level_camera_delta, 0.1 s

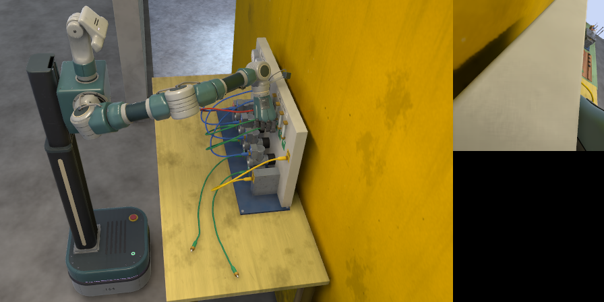R 211 1058 1275, 13 98 17, 18 14 -97, 7, tips 18 31 107, 18 63 108, 6 43 74, -10 40 65, -21 40 58. Base. Camera 1295, 3 68 73, 100 -5 0

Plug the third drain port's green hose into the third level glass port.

R484484493500502500499t500500500m500500500r500500501l500500501 B500500500
